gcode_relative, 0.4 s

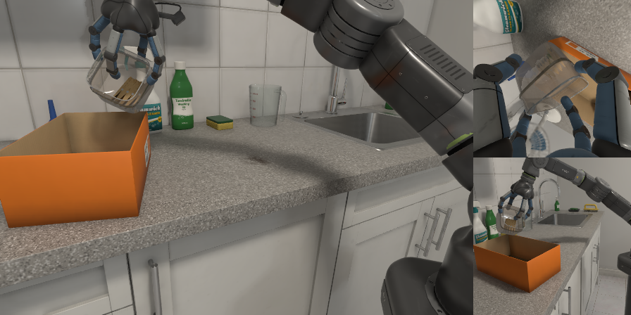R 684 -144 228, 41 -21 -89, -8 96 -27, 89, tips 0 -71 147, 58 0 148, 0 34 147, -58 0 148. Camera 279 386 262, 27 -90 -35, -96 -29 2

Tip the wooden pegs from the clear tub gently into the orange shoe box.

G91 G1 X27.1 Y27.4 Z-63.8 A-16.8 B4.9 C9.9 S89.2
